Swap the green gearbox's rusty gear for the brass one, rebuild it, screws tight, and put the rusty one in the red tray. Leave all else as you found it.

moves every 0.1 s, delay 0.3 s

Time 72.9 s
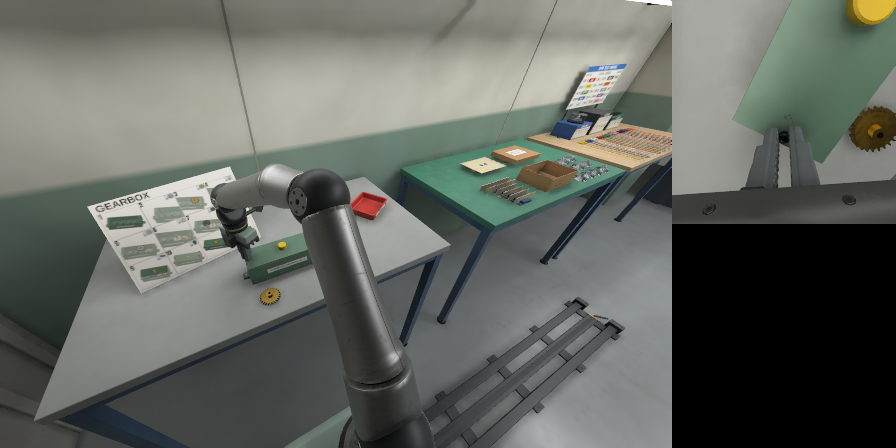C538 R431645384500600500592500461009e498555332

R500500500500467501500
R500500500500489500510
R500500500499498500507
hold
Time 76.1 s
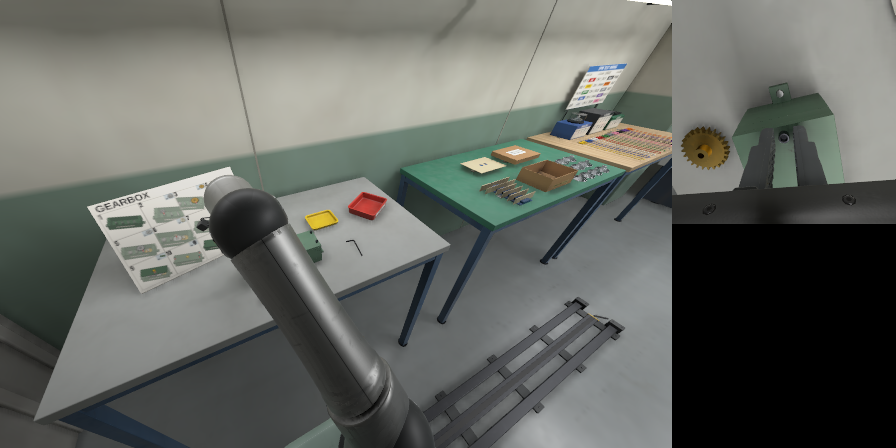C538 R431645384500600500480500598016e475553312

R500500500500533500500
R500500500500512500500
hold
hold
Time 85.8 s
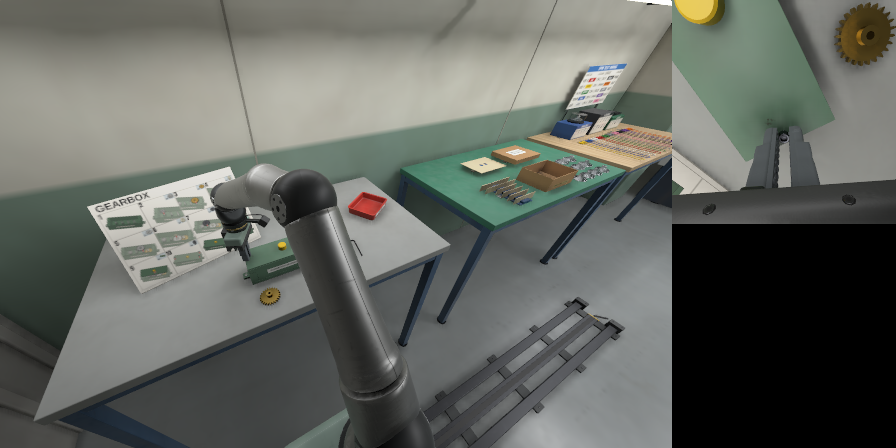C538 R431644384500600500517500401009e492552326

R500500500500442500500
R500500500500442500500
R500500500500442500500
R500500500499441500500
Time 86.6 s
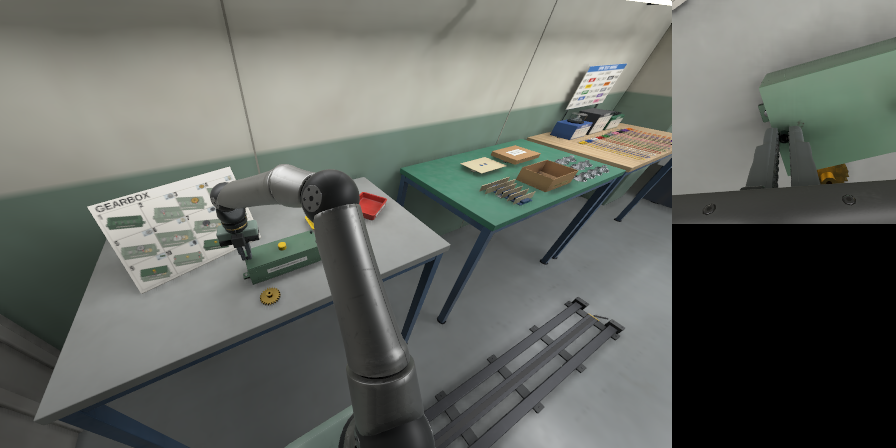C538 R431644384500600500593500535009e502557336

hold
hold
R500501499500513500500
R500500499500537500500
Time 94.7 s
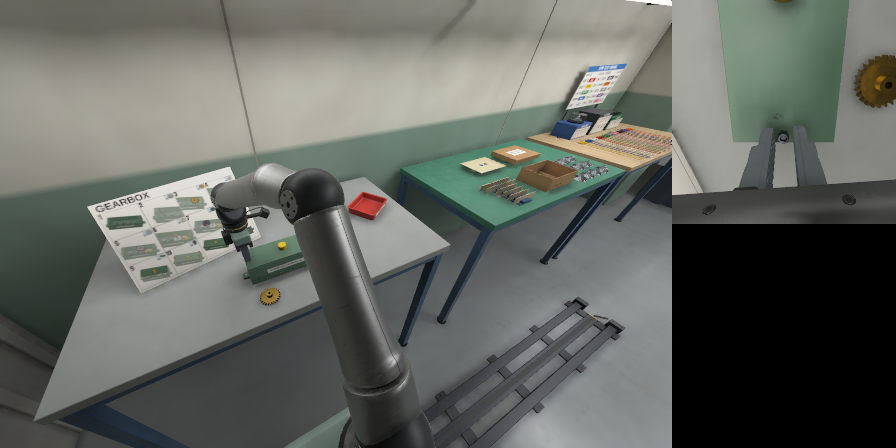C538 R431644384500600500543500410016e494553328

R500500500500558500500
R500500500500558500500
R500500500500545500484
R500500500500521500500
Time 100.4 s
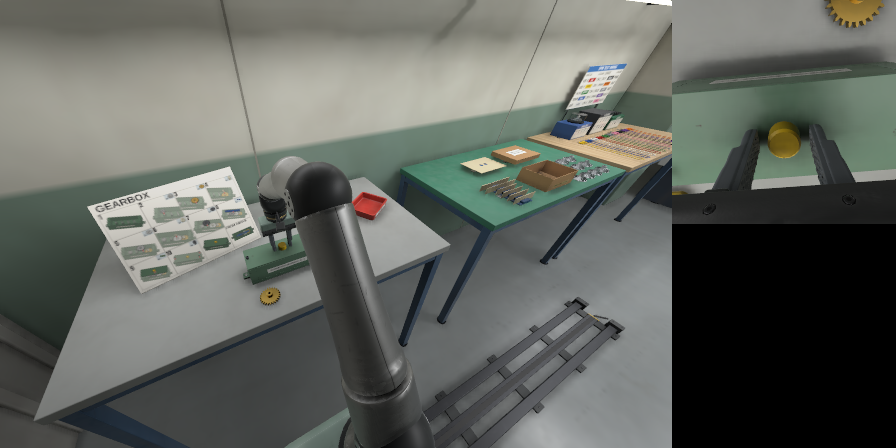C538 R458645397500600500410500456044e498549325

R500499500500500500490
R500497500500500500490
R500495500
R500493500
R500494500
hold
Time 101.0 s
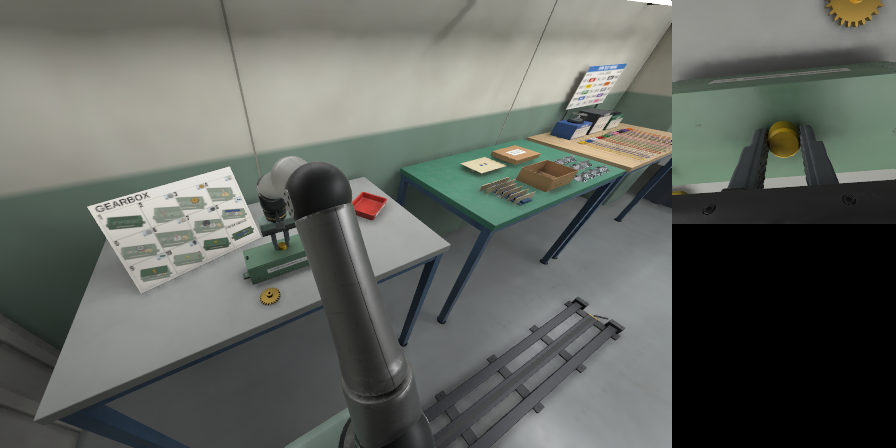C538 R457645397500600500410500456028e498549325

R500497500
hold
hold
R497489496
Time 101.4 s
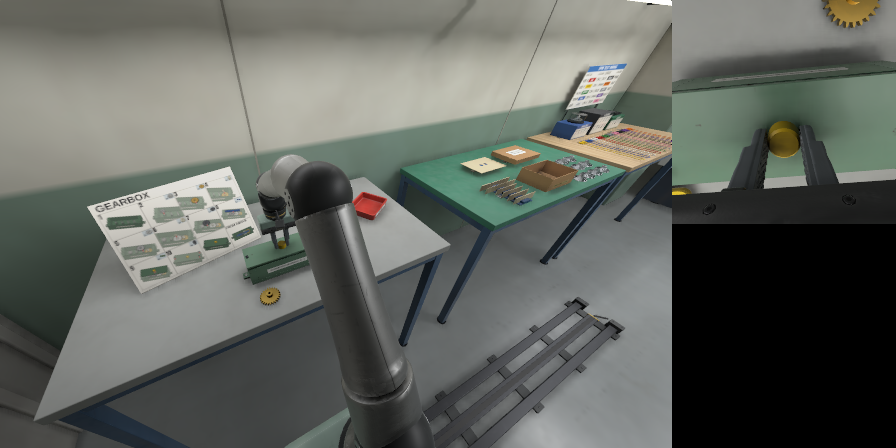C538 R457643397500600500410500456028e498548324

R491481489
R480485476
R470496465
R464501458
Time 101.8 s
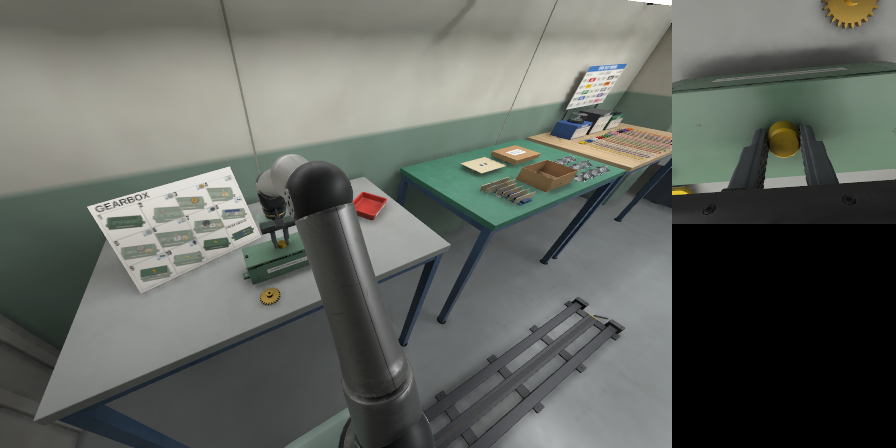C538 R457641396500600500410500456028e498548323

R463502456
R463502456
R463502457
R462502456
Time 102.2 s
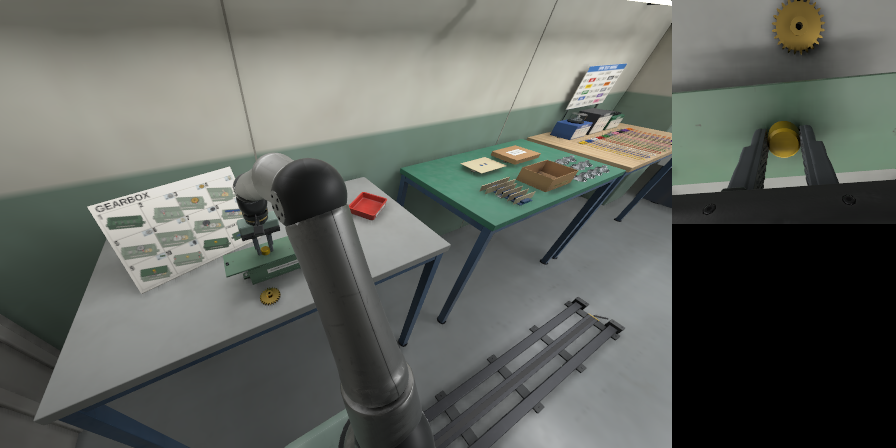C538 R445638383500600500410500456028e495544316

R463503456500499500500
R463504457
R465507459
R471518466
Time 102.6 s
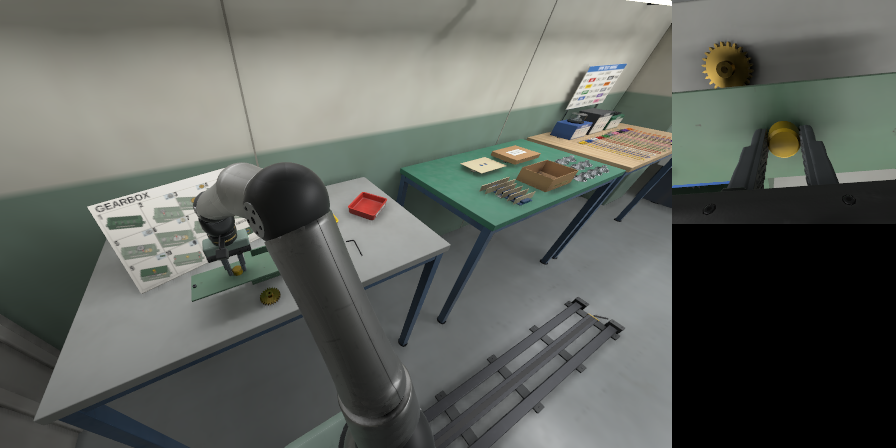C538 R428640363500600500410500456028e489542308

R479530475
R489537487
R497536496
R500526500
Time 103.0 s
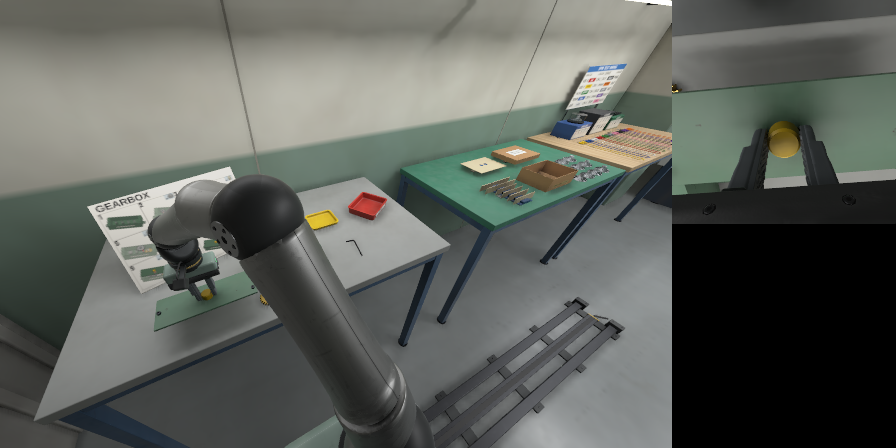C538 R413645346500600500411500455028e481544303

R500516500
R500507500
hold
hold
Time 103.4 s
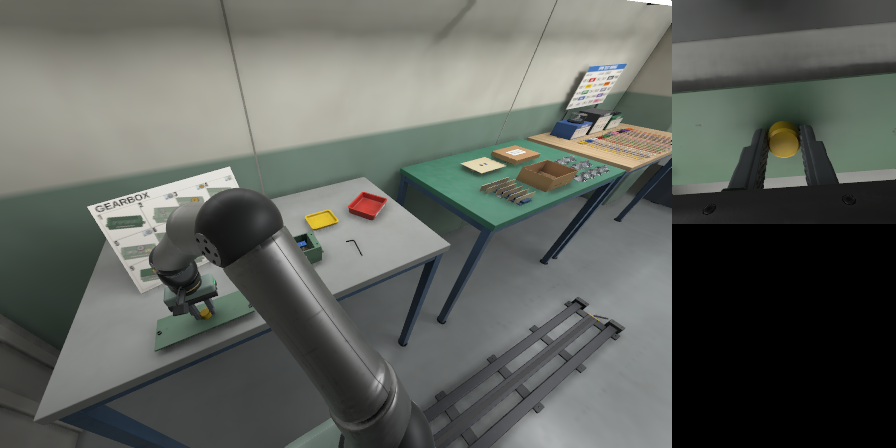C538 R411660342500600500411500455028e475549306

R500501500500500500517
hold
hold
R501500500
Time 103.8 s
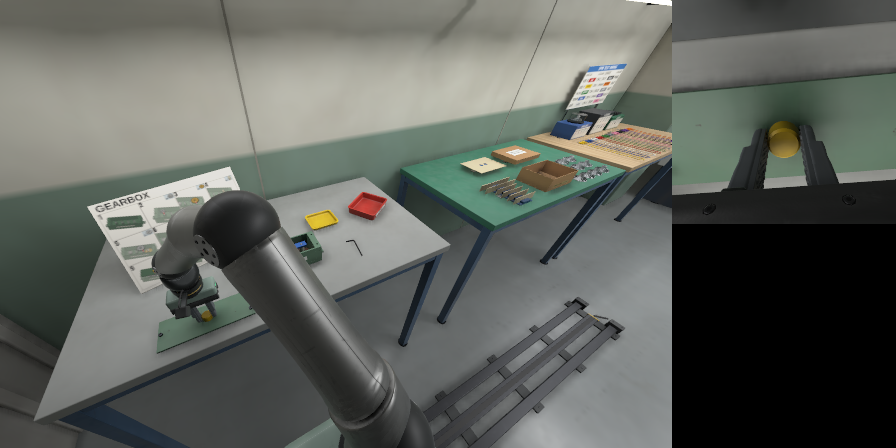C538 R411662342500600500411500455028e474550306

R501498500
R500487500
R500474500
R501460501500499500500
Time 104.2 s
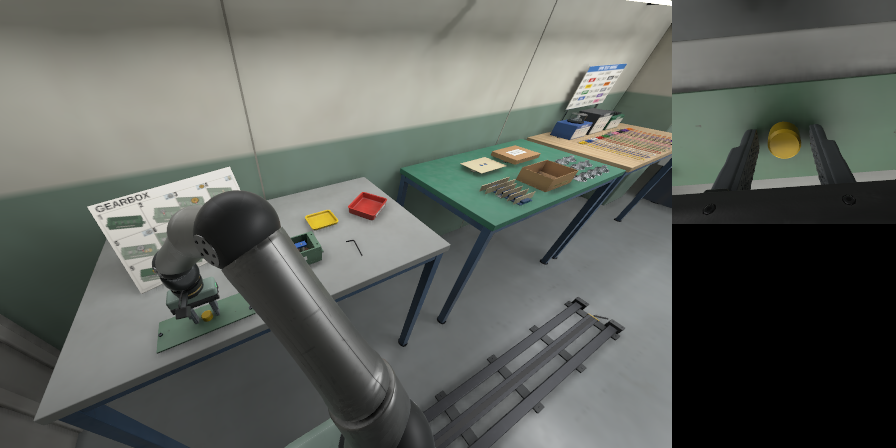C538 R411662342500600500411500455045e474550306

R505454505500496500492
R517467520500484500500
R530486536500471500500
R537497544499465499500
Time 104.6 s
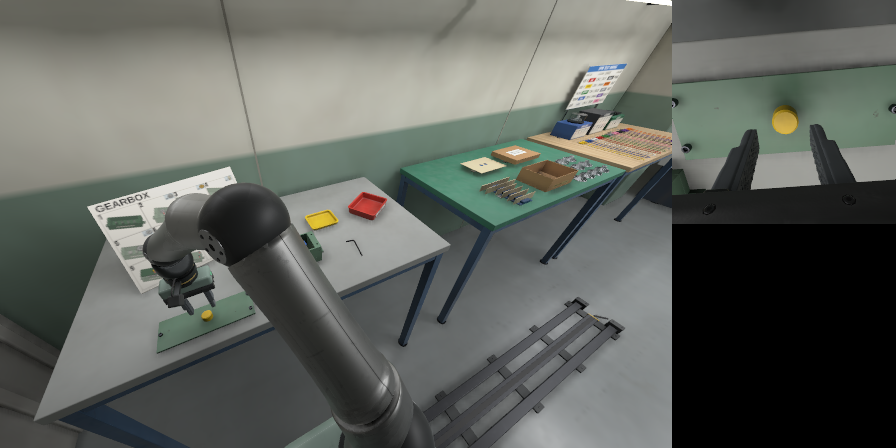C538 R411649343500600500411500454044e478546304

R538500544500464499500
R538501544500463500500
R539502544500463500500e524504526
R538501544500464500500
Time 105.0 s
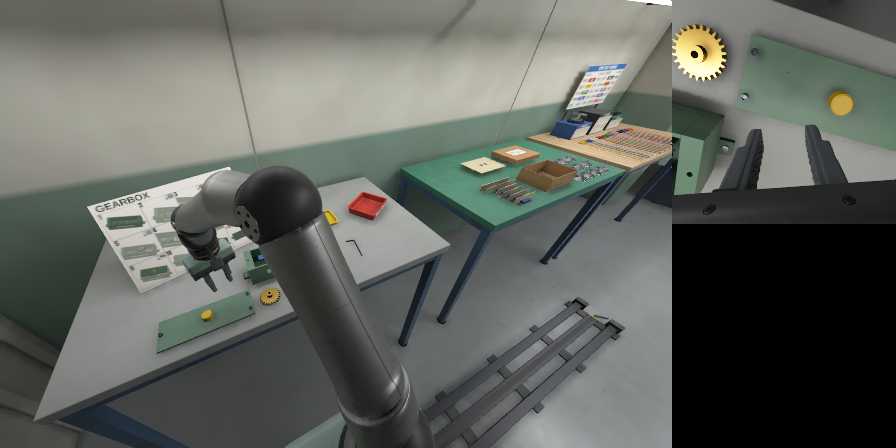C538 R424642358500600500439500421037e487543308

R537501545500464500500
R537501544500463500500
R537502543500464500500
R531507536500470500500
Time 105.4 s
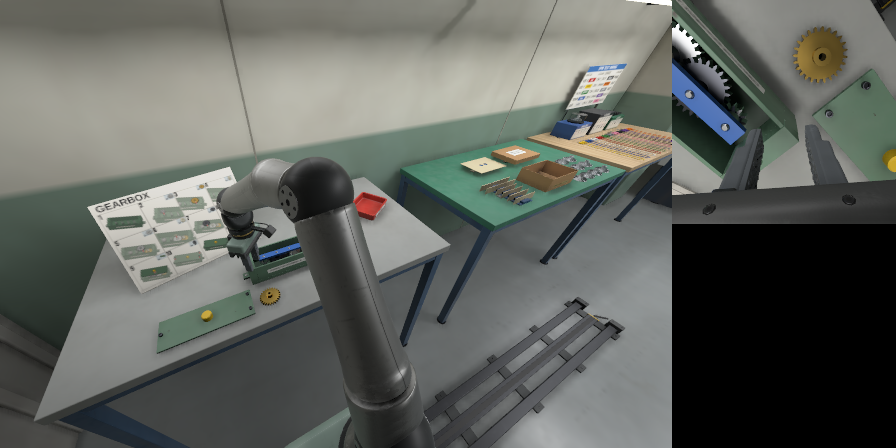C538 R441643378500600500490500400037e498545319

R522512526501478500500
R511515514501488500500
R504514505
R500509500
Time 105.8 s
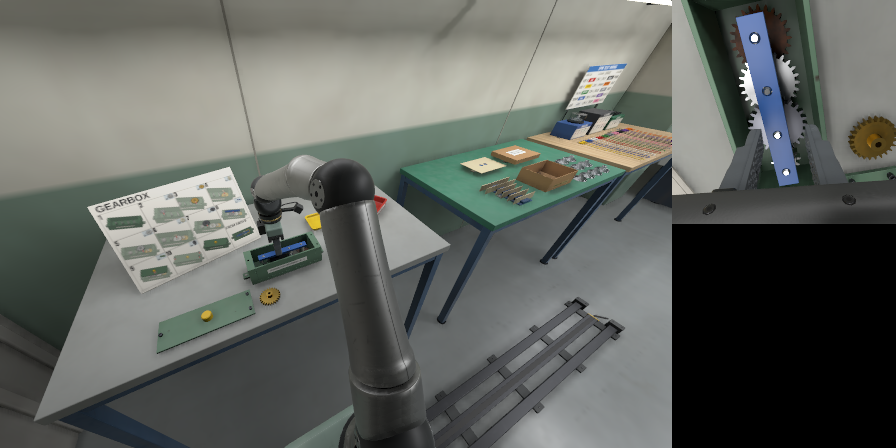C538 R455645395500600499539499408037e506549329

R500503499
hold
hold
R500500500500500500464
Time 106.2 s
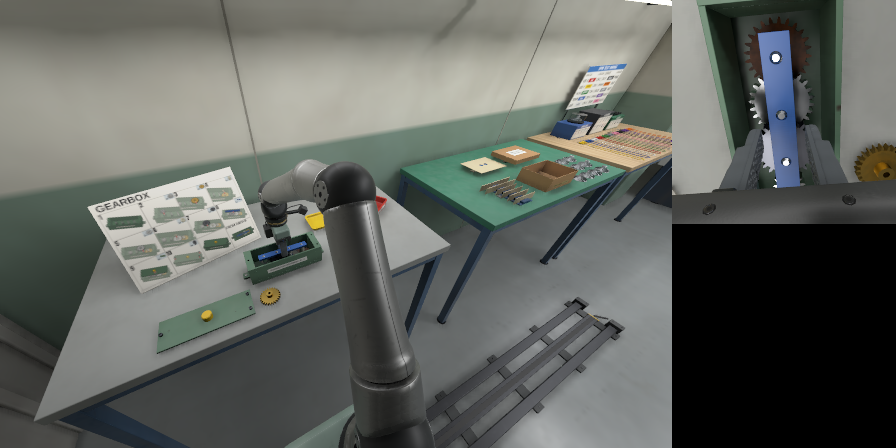C538 R457650397500600500545500411037e508552333

hold
hold
hold
R501493499
R502482499
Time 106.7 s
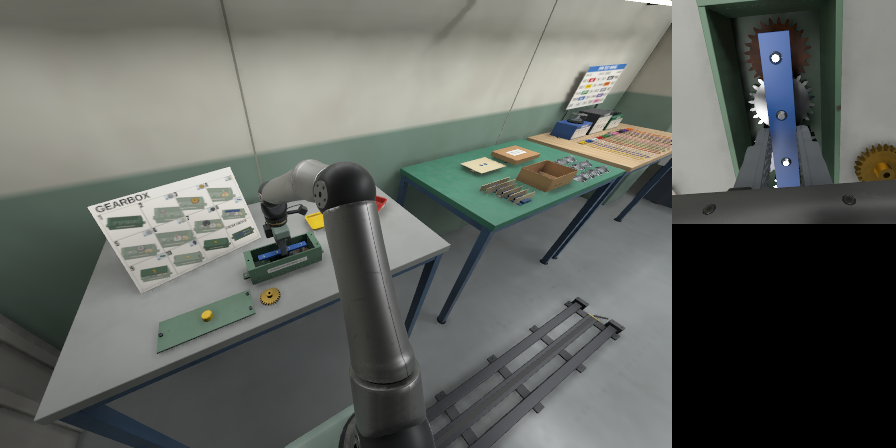C538 R457650397500600500545500411021e508552333

R511478492
R528485481
R541493472
R546499469
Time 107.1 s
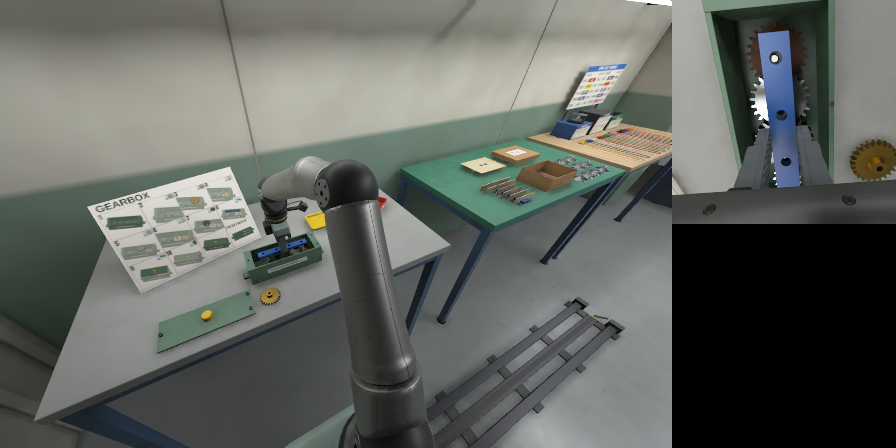C538 R458645397500600500545500411021e508551331

R538512474
R522530485
R509540494
R503541498
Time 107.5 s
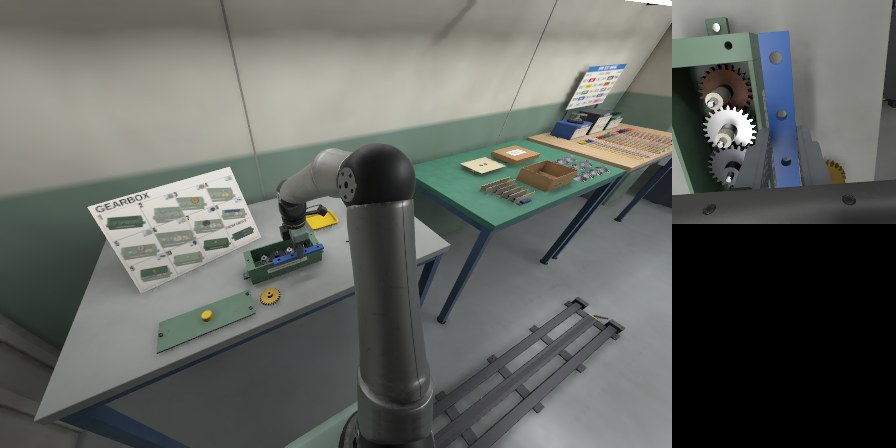C538 R476643385500600501545501410021e517540320

R501533499
R500523500
R499513500
hold
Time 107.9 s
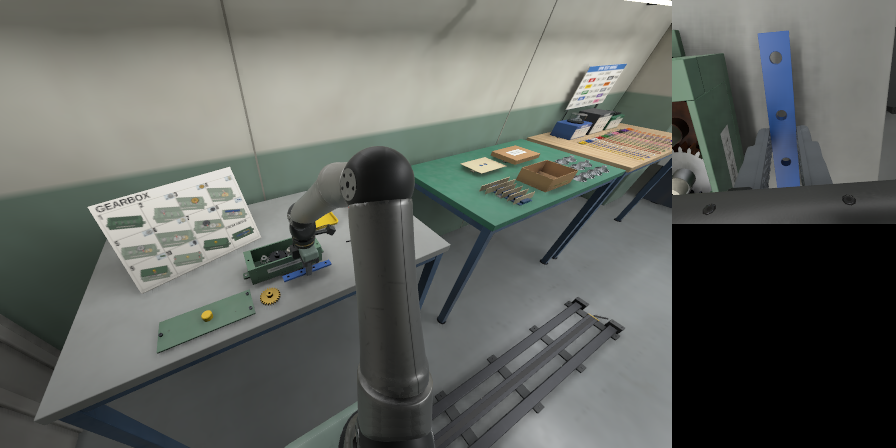C538 R480660382500600500545500411021e518542323

hold
hold
R500500500500500500516
hold
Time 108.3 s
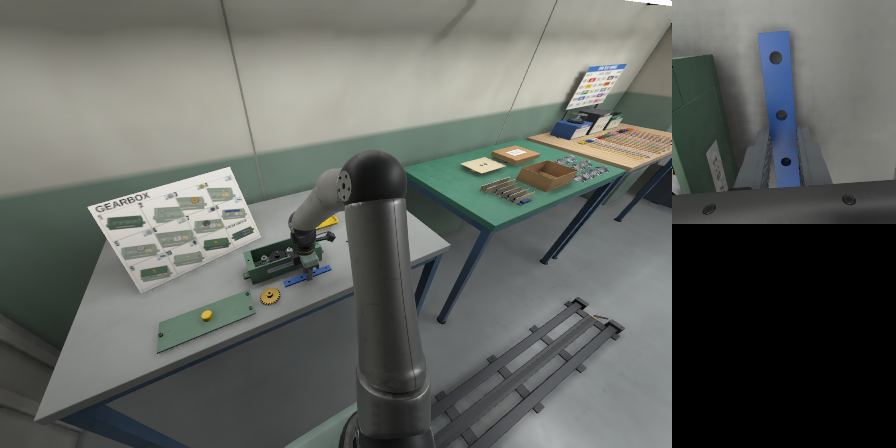C538 R480665382500600500545500411021e517545326

hold
hold
R500498500
R500490500
R500479500
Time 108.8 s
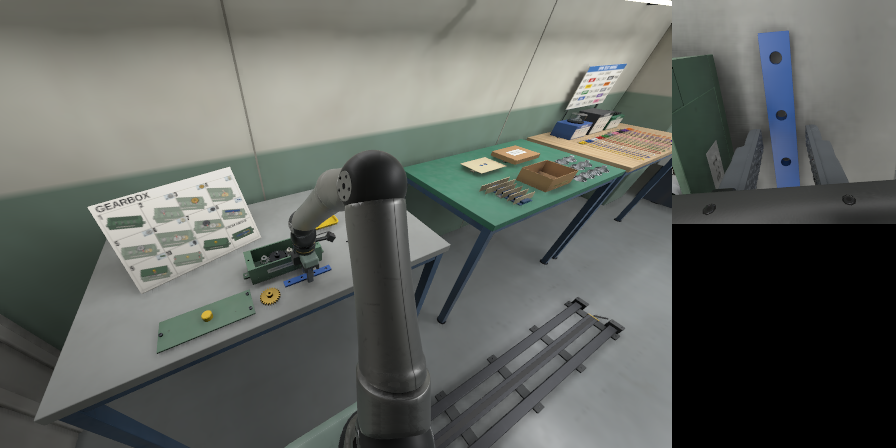C538 R480665382500600500545500411037e517545326

R500467500
R498458501500501500500
R490460505500504500500
R478468510499509500495
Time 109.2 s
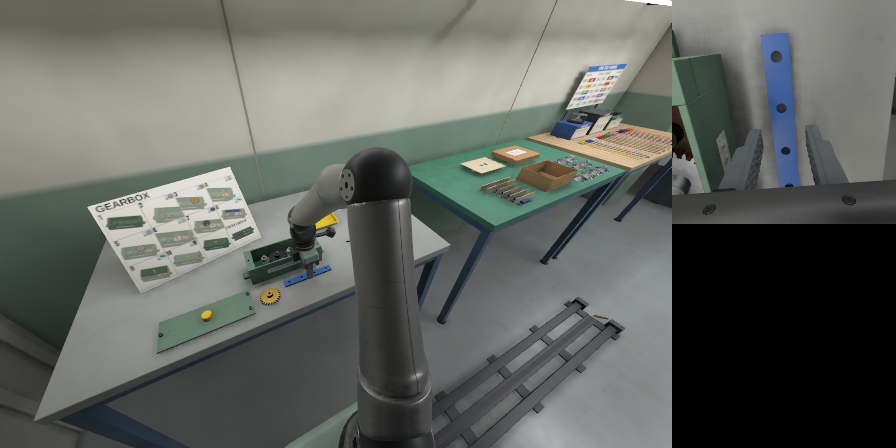C538 R480658382500600500545500411037e518543324

R466484516499514500500
R458497520500517500500
R454503521500519500500
R456506519500518500500
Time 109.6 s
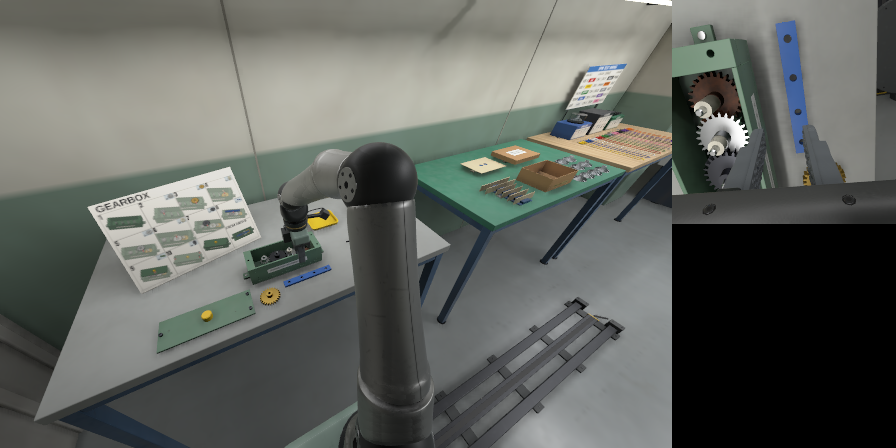C538 R475643384500600500538500408032e517540318

R471515513500512500500
R486523507500505500500
R496521503501502500500
R499515500
